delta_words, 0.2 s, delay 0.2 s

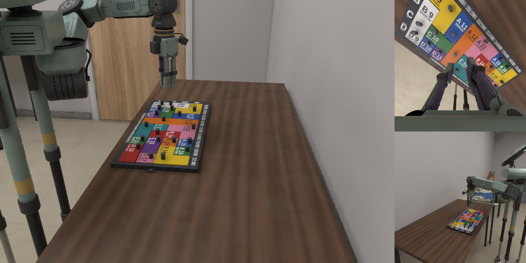R -101 348 1084, 1 100 0, 59 0 -81, 28. Base. Camera 517, 0 44 90, 100 -1 0

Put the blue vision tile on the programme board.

R left 9 up 13 near 16 tipaway 0 B500500500
